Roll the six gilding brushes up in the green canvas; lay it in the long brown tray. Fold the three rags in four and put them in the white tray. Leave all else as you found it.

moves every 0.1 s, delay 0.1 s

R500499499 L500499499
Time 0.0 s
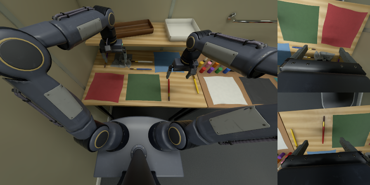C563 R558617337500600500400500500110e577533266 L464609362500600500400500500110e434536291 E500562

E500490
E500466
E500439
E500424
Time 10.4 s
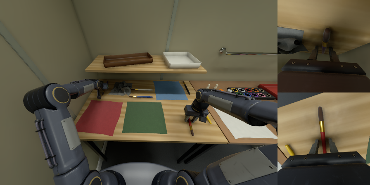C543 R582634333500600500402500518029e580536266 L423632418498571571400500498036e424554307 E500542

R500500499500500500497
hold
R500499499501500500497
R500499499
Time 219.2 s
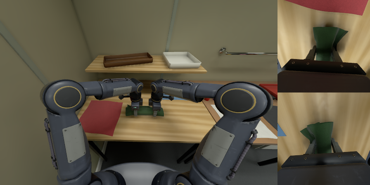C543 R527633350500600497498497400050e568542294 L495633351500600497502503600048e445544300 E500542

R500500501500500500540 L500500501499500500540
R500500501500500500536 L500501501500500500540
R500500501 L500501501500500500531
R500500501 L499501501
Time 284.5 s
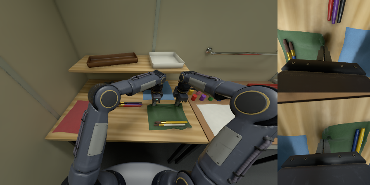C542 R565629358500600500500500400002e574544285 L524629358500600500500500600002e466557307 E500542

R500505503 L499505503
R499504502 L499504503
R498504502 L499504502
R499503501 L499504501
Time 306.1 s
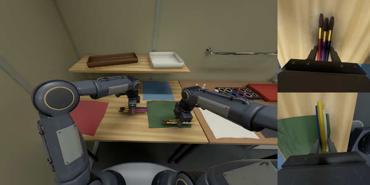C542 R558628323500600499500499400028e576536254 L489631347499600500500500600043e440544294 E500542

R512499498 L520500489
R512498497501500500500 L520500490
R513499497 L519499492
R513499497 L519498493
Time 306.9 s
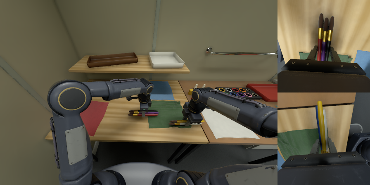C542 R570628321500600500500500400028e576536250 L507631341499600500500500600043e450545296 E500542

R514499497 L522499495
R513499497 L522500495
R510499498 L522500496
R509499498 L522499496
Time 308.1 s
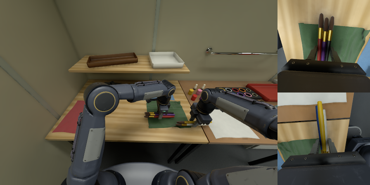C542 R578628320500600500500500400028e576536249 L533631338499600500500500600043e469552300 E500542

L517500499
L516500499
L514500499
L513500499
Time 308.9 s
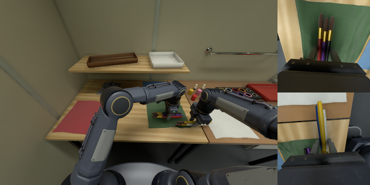C542 R578628320500600500500500400028e575536249 L545632337499600500500500600043e478557301 E500542

L500502499
L499502500
L499502500
L499502499
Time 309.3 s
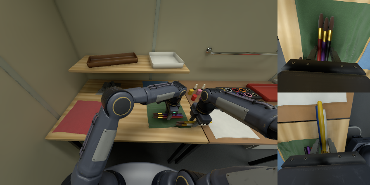C542 R578628320500600500500500400028e576536249 L545633337499600500500500600043e478557301 E500542

L499502499
L499502499
hold
hold
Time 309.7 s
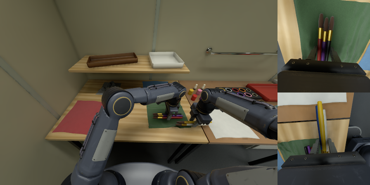C542 R578628320500600500500500400028e575536249 L545634337499600500500500600043e478557301 E500542

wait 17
L499499500500500499506
hold
L499499499
hold
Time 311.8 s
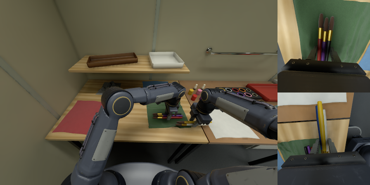C542 R578628320500600500500500400028e575536249 L545634338500600500500500600043e478557301 E500542

hold
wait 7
L499498499
L499497499
L499496499
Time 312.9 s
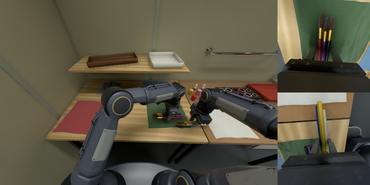C542 R578628320500600500500500400028e576536249 L545634337500600500500500600049e478557301 E500542

L500495499
L500494499
L499494499
L499494500
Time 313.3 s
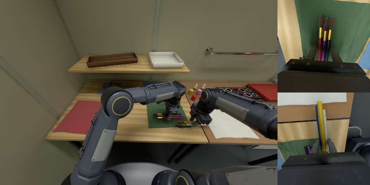C542 R578628320500600500500500400028e576536249 L545632337500600500500500600049e477556301 E500542

L499494500
L499494499
L499494498
L498494498
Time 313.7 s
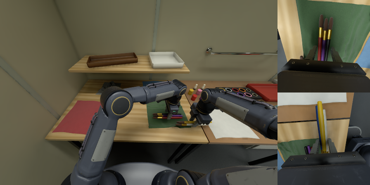C542 R578628320500600500500500400028e575536249 L545630337500600500500500600049e477556300 E500542

L496493498
L493491497
R498499501 L490491495
R496498502 L488491494
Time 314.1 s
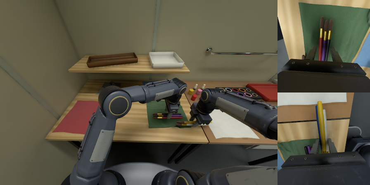C542 R578628320500600500500500400028e575536249 L544627337500600500500500600049e476555300 E500542

R494498505 L487491494
R493498506 L486492494
R492498507 L485493493
R492497507 L486494493
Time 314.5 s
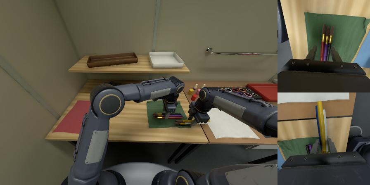C542 R576627323500600500500500400028e576536252 L538624334500600500500500600049e469550297 E500542

R491497508 L487495493
R491498508 L487496494
R491498507 L487497494
R491498506 L487498493
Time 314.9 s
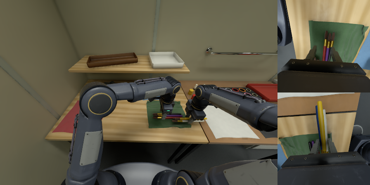C542 R573627327500600500500500400028e576536255 L532622332500600500500500600049e464547295 E500542

R491499505 L487498493
R490499505 L486498493
R490499505 L486498493
R490499504 L487498493
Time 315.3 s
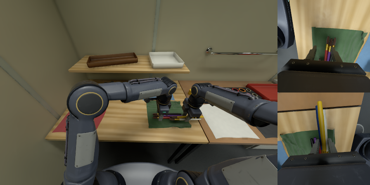C542 R569627329500600500500500400028e576536257 L528621329500600500500500600049e460544293 E500542

R490499504 L487498493
R490499504 L486498493
R490499504 L486499492
R489499504 L486499492
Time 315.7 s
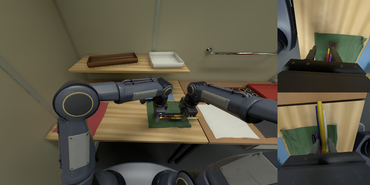C542 R565627331500600500500500400028e575537260 L521621326500600500500500600049e454542289 E500542

R489499504 L486499492
R489499504 L486498492
R489499504 L486499492
R489499503 L487499492
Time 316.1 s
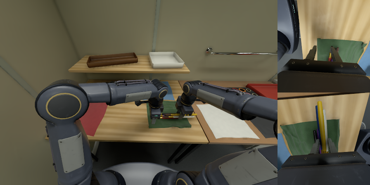C542 R561626333500600500500500400028e575537263 L516621323500600500500500600049e449539286 E500542

R489500503 L489499493
R489500503 L492499495
R489500503 L494499497
R489500503 L496499497
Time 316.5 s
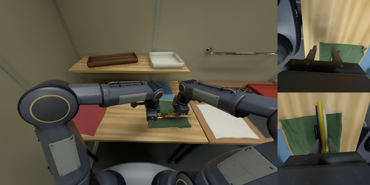C542 R556627335500600500500500400028e574537266 L512620321500600500500500600049e446538284 E500542

R489500503
R488500502 L499500499
R488500502
R488500501
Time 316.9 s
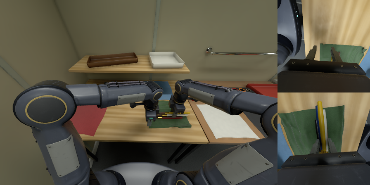C542 R551627336500600500500500400028e573537268 L511621321500600500500500600049e446538284 E500542

R488500501 L499499499
R489500501
R491500500
R493500500
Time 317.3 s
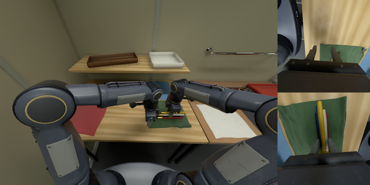C542 R547628337500600500500500400028e572537270 L511621321500600500500500600049e446538284 E500542

R495500500
R496500500
hold
hold
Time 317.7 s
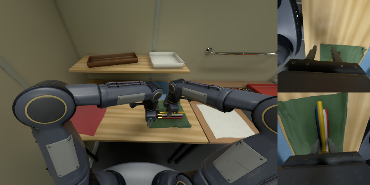C542 R545628338500600500500500400028e572538271 L511620321500600500500500600049e446538284 E500542

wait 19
R500500499
R500502499
R500502499
R499502499
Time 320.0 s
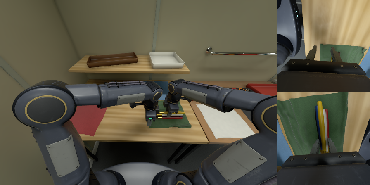C542 R545629338500600500500500400028e572538271 L511620321500600500500500600049e446538284 E500542

R499503499
R499503499
R500502499
R500501499
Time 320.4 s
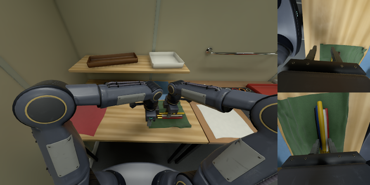C542 R545630337500600500500500400028e572538272 L511620321500600500500500600049e446538284 E500542

R500501499
hold
R499500499
hold
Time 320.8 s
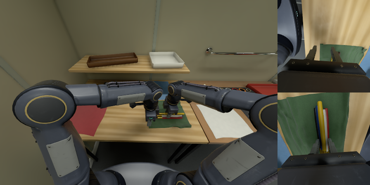C542 R545631337500600500500500400028e572538272 L511620321500600500500500600049e446538284 E500542

hold
R500500499500500500508
hold
hold
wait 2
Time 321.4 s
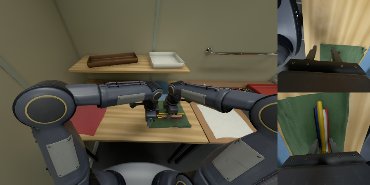C542 R545631337500600500500500400036e572538272 L511620321500600500500500600049e446538284 E500542

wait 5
R499497499 L500500499500500500497
R499496499
R499494499
R500492499 L499499499500500500497
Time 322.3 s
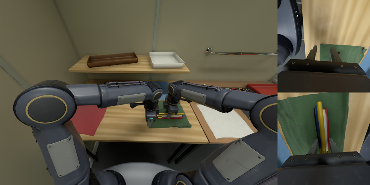C542 R545630337500600500500500400036e572538271 L511621321500600500500500600046e446538284 E500542

R500491500
R499491500 L499499499500500500497
R499491499
R500491499 L500499499501500500497
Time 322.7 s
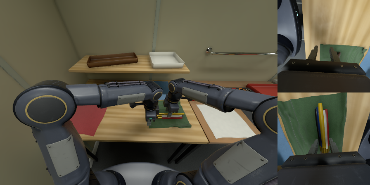C542 R545626337500600500500500400036e572537270 L511621321500600499500501600040e446538284 E500542

R500492499
R501492498 L500500499500500500497
R505492496
R510492493 L499499500500500500497
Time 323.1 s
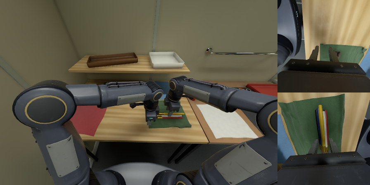C542 R546623337500600500500500400036e572537268 L511621321500600500500500600034e446538284 E500542

R515492489
R518493487 L500500499500500500497
R519495486 L503501498
R517497486 L505501498500500500497
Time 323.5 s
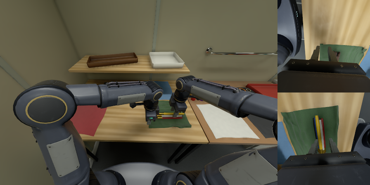C542 R553620332500600500500500400036e574536261 L511621321500600500500500600028e446538284 E500542

R516499485 L509502497
R514500485 L513503496500500500497
R513502485 L515504496
R512504485 L515504496
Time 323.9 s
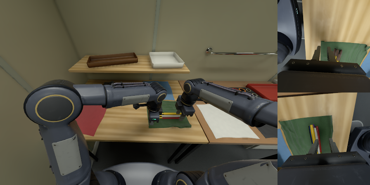C542 R560620326500600500500500400036e575536254 L516622320500600500500500600022e450539286 E500542

R511506485 L515504495
R510506485 L513504496
R508505488 L510503497
R505505490 L508502497
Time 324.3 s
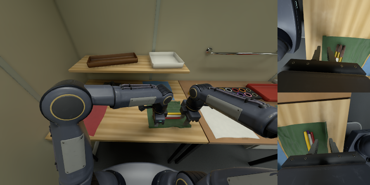C542 R564623320500600500500500400036e576536248 L522624318500600500500500600022e455540287 E500542

R503504492 L506501498
R502502495 L504501499
R501501497 L501500499
hold
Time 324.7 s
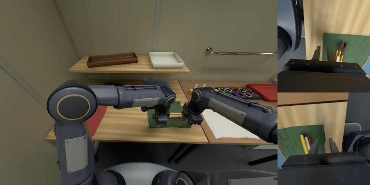C542 R565625318500600500500500400036e576536246 L524625318500600500500500600022e457541288 E500542

hold
hold
R499502500500500500495 L499503499
R499506500 L499507499
R499511500 L499511500
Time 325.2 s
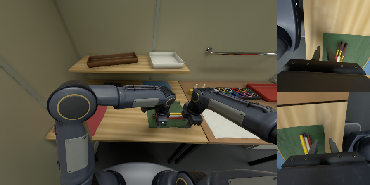C542 R565626318500600500500500400036e576536247 L524626318500600500500500600022e457541288 E500542

R499514499 L499514500
R499514499 L499514499
R500512499500500500495 L500512499
R500509499 L499509499
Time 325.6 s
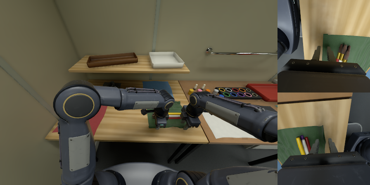C542 R565632318500600500500500400026e576536250 L524632318500600500500500600022e458542290 E500542

R499508499500500500496 L499508499
R499505499 L499505499
R499503500 L500504500
hold
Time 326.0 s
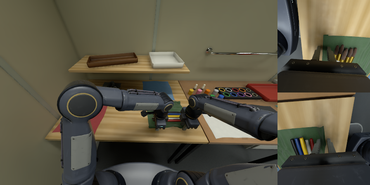C542 R565635318500600500500500400022e576536252 L524635318500600500500500600022e459543291 E500542

R499501499
L499501499
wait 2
R500500499500500500497 L499501499500500500497
L499501500
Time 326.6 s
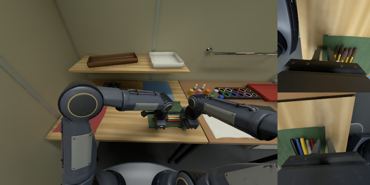C542 R565635318500600500500500400022e576536252 L524635318500600500500500600022e459543291 E500542

R499500500
R499500500500500500497
L499501499500500500497
R500500499500500500497
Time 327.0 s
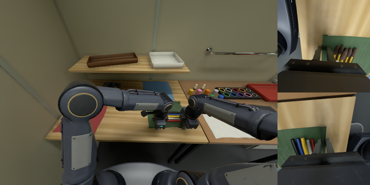C542 R565635319500600500500500400016e576536252 L524635318500600500500500600016e459543291 E500542

L499500499500500500497
R499500498500500500497
L499501498500500500497
R499500499500500500497
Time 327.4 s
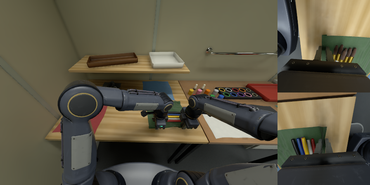C542 R565635319500600500500500400010e576536252 L524635318500600500500500600010e459543291 E500542

L499500499500500500497
hold
L499501499500500500497
hold
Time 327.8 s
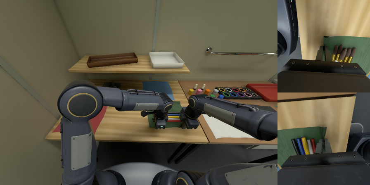C542 R565635319500600500500500400007e576536252 L524635318500600500500500600001e459543291 E500542

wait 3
R500500500 L499501500
R500500501
L499501501
R499500501 L499501502
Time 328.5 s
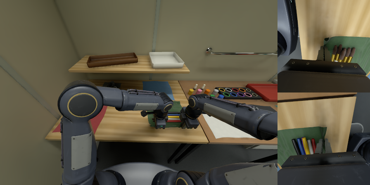C542 R565635319500600500500500400007e576536252 L524635319500600500500500600001e459543291 E500542

R499500502 L499501502
hold
R499500501 L499501501
L499501501
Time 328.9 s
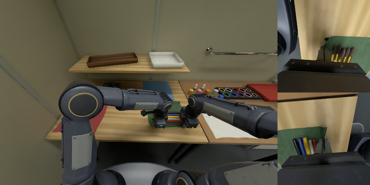C542 R565635320500600500500500400007e576536253 L524635319500600500500500600001e459543291 E500542

L499501501
R500500500
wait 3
R499500499500500500497 L499500500
R499499500
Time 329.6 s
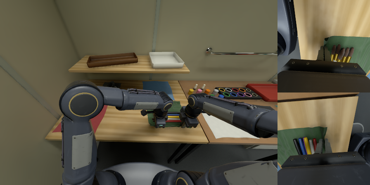C542 R565635320500600500500500400007e576536254 L524635320500600500500500600001e459543291 E500542

R499498500 L499499500
R499497500 L499497500
R500497500 L499496500500500500500
R500496500 L500496500
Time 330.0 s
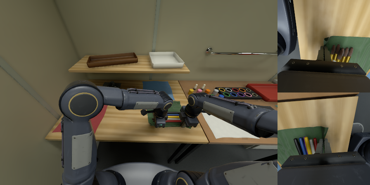C542 R565634320500600500500500400005e576536253 L524634320500600500500500600001e459543291 E500542

R500495501500500499506 L500495501
R499495501 L499495501
R499495502 L499495502
R499494502 L499495502
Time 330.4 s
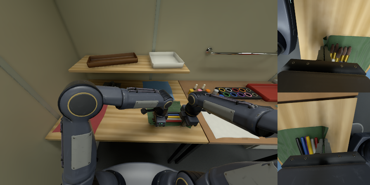C542 R565632321500600500500500400006e576536253 L524632321500600500500500600001e458543291 E500542

R499494503500500500506 L500494503
R499495503 L500494503
R499495503 L499495503
R499495503 L499496503
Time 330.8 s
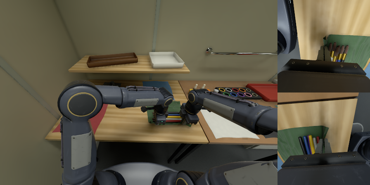C542 R565630323500600500500500400006e576536254 L524630322500600500500500600001e458543291 E500542

R499495504 L499496504
R499496504 L499496504
R499496504 L499496504
R499496504 L499497504
